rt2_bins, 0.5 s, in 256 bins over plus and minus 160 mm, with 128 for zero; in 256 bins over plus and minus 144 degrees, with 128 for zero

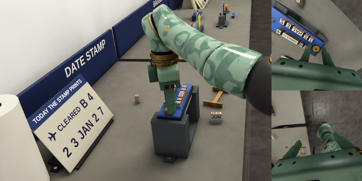R 388 -181 363, 0 -1 -100, -71 -71 1, 110. L 237 529 158, 0 -1 -100, -86 52 -1, 36. Base. Camera -256 892 535, 78 -42 -47, -54 -83 -14

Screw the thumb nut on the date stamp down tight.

0 128 128 128 128 128 128 0 129 126 128 128 128 185 171 128 128 128
